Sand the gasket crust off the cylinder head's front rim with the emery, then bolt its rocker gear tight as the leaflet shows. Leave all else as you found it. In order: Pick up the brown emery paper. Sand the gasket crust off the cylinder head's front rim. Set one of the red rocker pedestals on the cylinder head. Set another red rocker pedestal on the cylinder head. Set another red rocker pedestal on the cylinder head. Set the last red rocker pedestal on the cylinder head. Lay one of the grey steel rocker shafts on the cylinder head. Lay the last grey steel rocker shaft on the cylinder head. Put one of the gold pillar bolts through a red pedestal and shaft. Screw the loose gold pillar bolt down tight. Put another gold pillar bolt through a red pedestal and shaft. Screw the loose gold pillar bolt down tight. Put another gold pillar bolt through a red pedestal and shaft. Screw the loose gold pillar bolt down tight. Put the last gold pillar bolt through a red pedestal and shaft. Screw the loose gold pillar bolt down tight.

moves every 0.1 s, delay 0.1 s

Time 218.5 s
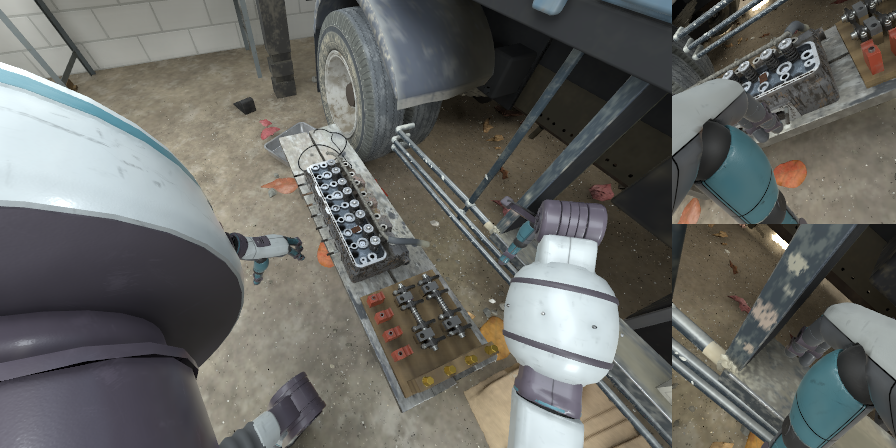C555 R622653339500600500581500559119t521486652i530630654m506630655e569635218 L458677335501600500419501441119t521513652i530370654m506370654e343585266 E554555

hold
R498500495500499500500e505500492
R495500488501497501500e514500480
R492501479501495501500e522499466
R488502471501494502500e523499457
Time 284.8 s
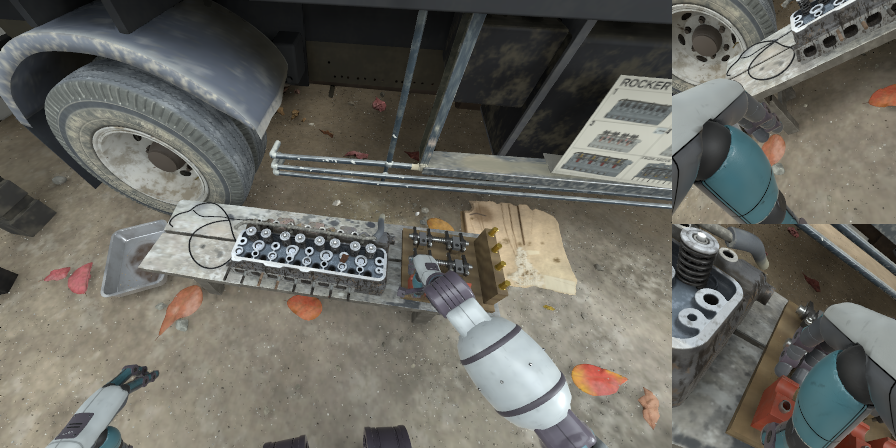C554 R562696331500600500519500598050t522523653i533593655m509593654e611633202 L390671251500600501508501400119t521513652i530370654m506370654e390579116 E494555

Rt500498500i500501500m500501500
Rt501512498i499493499m500494498
Rt502526493i499485496m499486495
Rt503538488i498479494m499480493
R500495500i498480495
R500486500t503537489i498481496m499480494e507496503
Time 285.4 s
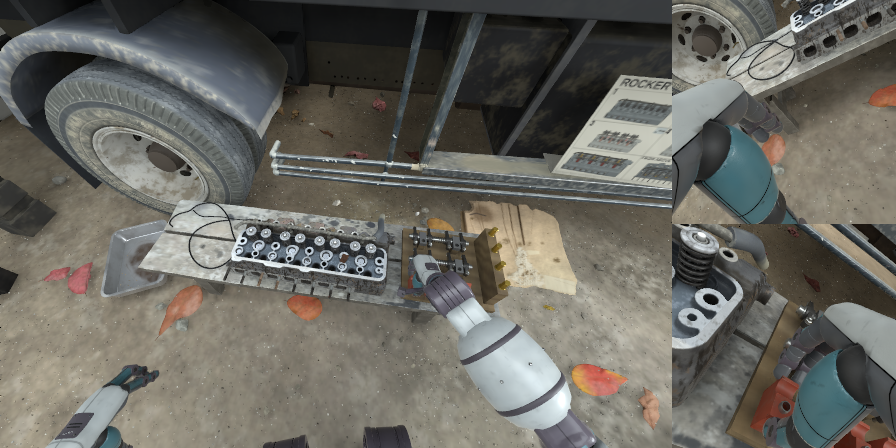C554 R562696331500600500519500598042t522528653i533589654m509591654e611633202 L390671251500600501508501400119t521513652i530370654m506370654e390579116 E494555

R499473500t503537488
R495462499t503536489
R490454497t503533490i498483496m500483495
R484450496t502530491i499485496m500485495
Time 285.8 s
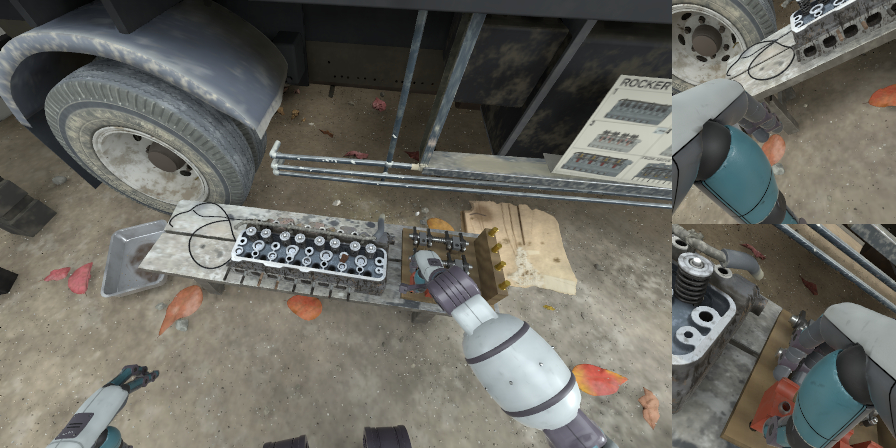C554 R562687330500600501519499598042t522527653i533589655m508590654e614632203 L390671251500600501508501400119t521513652i530370654m506370654e390579116 E494555

R474455498t502527493i499486497m500487496e491507516
R461467503t502525494i499487497m500488496e478515524
R450481508t501524494e466521529
R445492511t501523495i498488498m500489497e458522529
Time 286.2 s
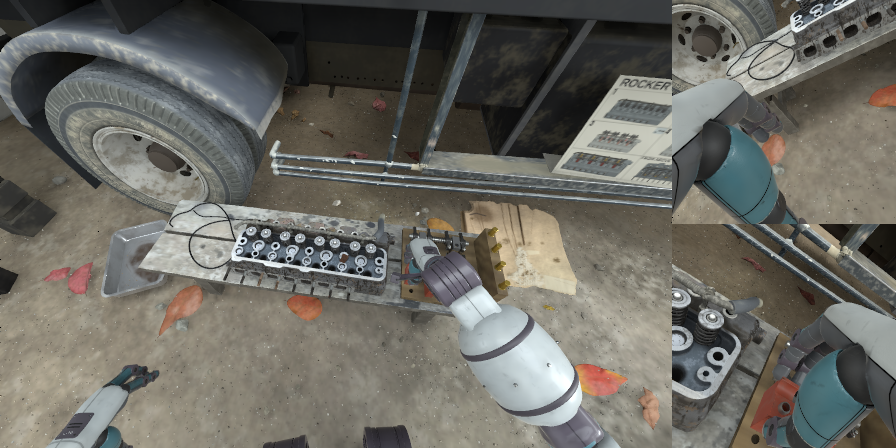C554 R551669330500600501519499598043t522526653i534589655m508590654e610635209 L390671251500600501508501400119t521513652i530370654m506370654e390579116 E494555

R445497512e456520528
R445498513t502524494i498488497e455517526
R445499512t502525494i498487497e455515525
R445499512e455512525
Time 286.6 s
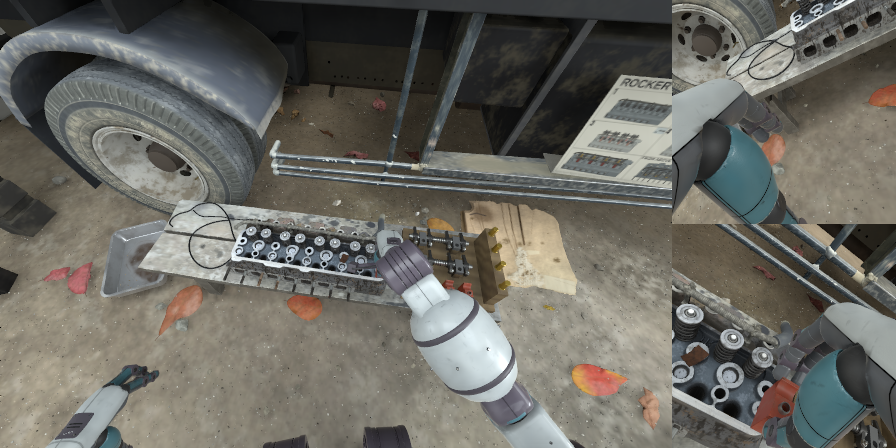C554 R529667335500600500519500598043t521526653i534589655m508590655e592643221 L390671251500600501508501400119t521513652i530370654m506370654e390579116 E494555

R445499512t502526494m500488496e456510524
R445498513t502527493i498486497m500487496e458506526
R444498512500500501500e473500538
R445498512e486494549
